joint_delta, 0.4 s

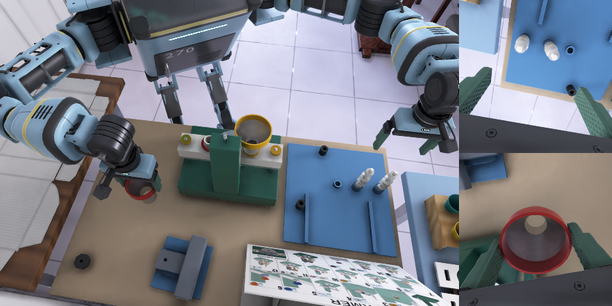R joints 129 56 -91 110 96 -94 86, 488 -275 194, 0 0 -100, -51 -86 0, 77. L joints 131 38 -91 56 93 -97 -12, 656 363 230, 2 -1 -100, -50 -86 0, 104. Torso joints 340. Base. Camera 859 -180 871, -47 18 -86, 38 93 -1

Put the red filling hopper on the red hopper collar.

R583426534547596453629490 L506500501500500496500500 T496
